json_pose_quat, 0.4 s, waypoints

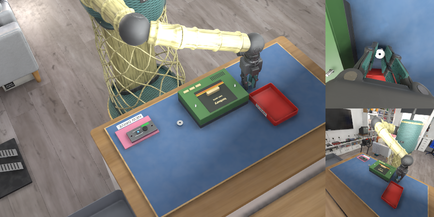R 750 181 33, -1 -1 -100, 26 97 -1, 21. Camera 1656 -652 1429, -56 25 -79, 51 85 -9
{"arm": {"position": [0.750, 0.181, 0.033], "rotation": [0.003, -0.129, -0.992, 0.004], "gripper": 0.021}}

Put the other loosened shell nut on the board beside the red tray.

{"arm": {"rotation": [0.003, -0.128, -0.992, 0.004], "gripper": 0.040}}
